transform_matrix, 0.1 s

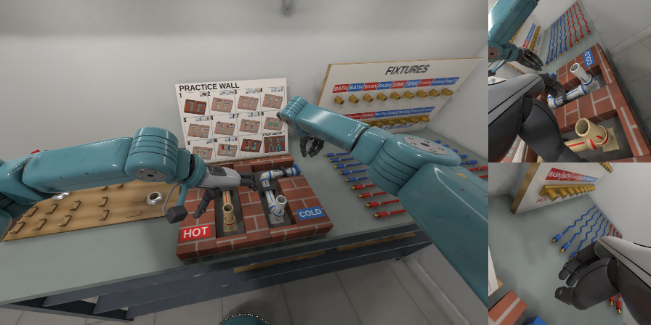R 646 -252 98, -1 -3 -100, 28 -96 2, 11, tips 16 34 124, 24 60 125, 7 60 125. L 390 42 147, 1 0 -100, -51 86 0, 96, tips 15 32 111, 21 -127 109, 4 -124 113. Base. Head 0 43. Camera 155 0 508, 73 0 -68, 0 -100 0
right matrix: 0.961 0.277 -0.013 0.646 0.276 -0.961 -0.027 -0.252 -0.019 0.022 -1.000 0.098; gripper: 0.011; thumb: 0.016 0.034 0.124; index: 0.024 0.060 0.125; middle: 0.007 0.060 0.125
left matrix: -0.863 -0.506 0.008 0.390 -0.506 0.863 0.001 0.042 -0.007 -0.003 -1.000 0.147; gripper: 0.096; thumb: 0.015 0.032 0.111; index: 0.021 -0.127 0.109; middle: 0.004 -0.124 0.113
base: 0.000 0.000 0.000
head: -0.002 0.751

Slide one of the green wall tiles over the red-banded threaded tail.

right index: 0.024 0.060 0.126
left thumb: 0.015 0.036 0.107; index: 0.021 -0.129 0.107; middle: 0.004 -0.130 0.109
